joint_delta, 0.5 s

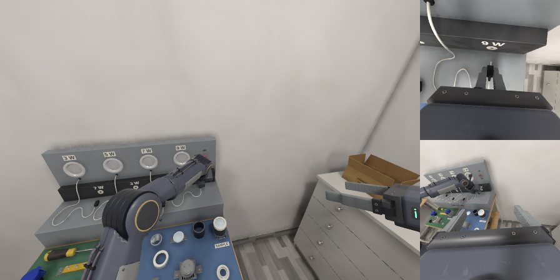R joints 16 -36 -24 99 31 77 120, 266 -385 330, 82 37 -43, 31 -93 -20, 110. L joints -32 60 -2 53 -34 58 44, 653 -67 48, 44 1 -90, 1 -100 0, 14. Torso joints 428. Base. Camera 62 -18 594, 89 -16 -43, -17 -98 0

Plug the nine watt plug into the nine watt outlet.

L511530503441505517476486 B500500500
